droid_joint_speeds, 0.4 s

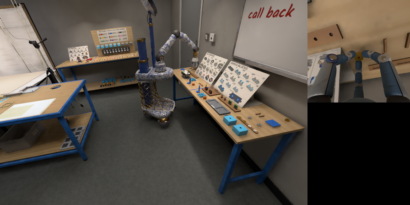R joints -37 39 -15 97 14 45 -54, 504 216 778, 1 1 -100, 36 93 1, 19, tips 0 -17 146, 15 8 146, -16 9 146. Torso joints 430. Base. Camera 429 -1674 1392, -25 81 -53, 97 24 -9

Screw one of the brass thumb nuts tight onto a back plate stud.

[0.23, -0.39, 0.21, 0.37, -0.27, -0.02, -0.91, 0.97, 0.000, 0.000, 0.000, 0.000, 0.000, 0.000, 0.000, 0.000, 0.000, 0.000, 0.000, 0.000, 0.000]
